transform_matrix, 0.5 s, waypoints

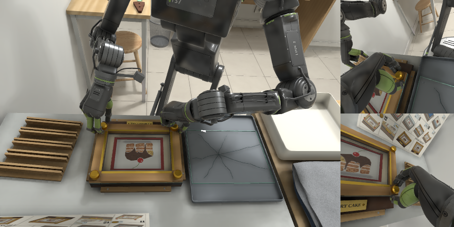R 464 -122 856, 0 0 -100, 100 1 0, 32, tips 14 23 124, 24 70 125, 6 70 125, -9 40 60, -22 40 54. L 366 87 856, 0 -1 -100, 32 95 -1, 30, tips 16 -25 124, 24 -71 126, 6 -70 125, -10 -41 61, -22 -40 55. Base. Camera 828 209 1452, -64 -20 -75, -39 92 9
right matrix: -0.006 1.000 -0.004 0.464 1.000 0.006 -0.004 -0.122 -0.004 -0.004 -1.000 0.856; gripper: 0.032; thumb: 0.014 0.023 0.124; index: 0.024 0.070 0.125; middle: 0.006 0.070 0.125; ring: -0.009 0.040 0.060; little: -0.022 0.040 0.054
left matrix: -0.946 0.325 -0.004 0.366 0.325 0.946 -0.009 0.087 0.000 -0.010 -1.000 0.856; gripper: 0.030; thumb: 0.016 -0.025 0.124; index: 0.024 -0.071 0.126; middle: 0.006 -0.070 0.125; ring: -0.010 -0.041 0.061; little: -0.022 -0.040 0.055
base: 0.000 0.000 0.000

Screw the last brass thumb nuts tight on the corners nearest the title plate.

right matrix: -0.575 0.818 -0.005 0.465 0.818 0.575 0.000 -0.122 0.003 -0.004 -1.000 0.857; gripper: 0.018; thumb: 0.015 0.033 0.124; index: 0.024 0.062 0.125; middle: 0.006 0.061 0.125; ring: -0.010 0.040 0.066; little: -0.021 0.039 0.060
left matrix: -0.963 -0.268 -0.004 0.366 -0.268 0.963 -0.003 0.087 0.004 -0.002 -1.000 0.855; gripper: 0.019; thumb: 0.015 -0.033 0.125; index: 0.024 -0.064 0.126; middle: 0.006 -0.065 0.125; ring: -0.010 -0.040 0.065; little: -0.021 -0.039 0.060
